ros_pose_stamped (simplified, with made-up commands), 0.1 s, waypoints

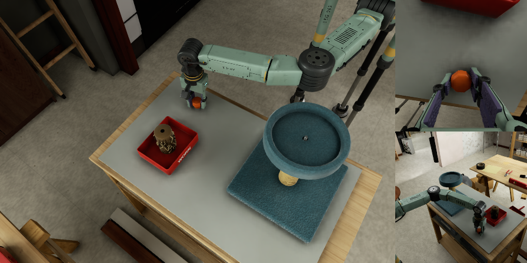R 601 -498 34, 0 0 -100, -5 -100 0, 37. Camera 1209 -169 922, -46 -26 -85, -38 92 -8
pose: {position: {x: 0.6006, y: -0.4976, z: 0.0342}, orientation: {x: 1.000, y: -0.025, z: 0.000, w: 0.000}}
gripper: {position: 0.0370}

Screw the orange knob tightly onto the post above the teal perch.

pose: {position: {x: 0.6050, y: -0.4895, z: 0.0814}, orientation: {x: 1.000, y: -0.025, z: 0.002, w: 0.000}}
gripper: {position: 0.0000}
